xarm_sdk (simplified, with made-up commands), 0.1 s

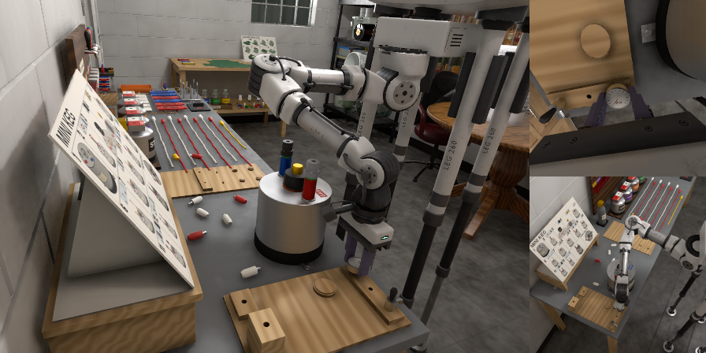R 564 207 42, -1 1 -100, -23 -97 -1, 38. Base. Camera 1104 533 518, -57 -70 -43, -80 60 7
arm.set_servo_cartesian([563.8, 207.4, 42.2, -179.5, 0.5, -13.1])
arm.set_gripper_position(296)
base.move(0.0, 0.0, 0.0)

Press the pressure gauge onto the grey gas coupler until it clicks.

arm.set_servo_cartesian([563.7, 207.4, 62.2, -179.5, 0.5, -13.1])
arm.set_gripper_position(223)
base.move(-0.1, 0.1, 0.0)
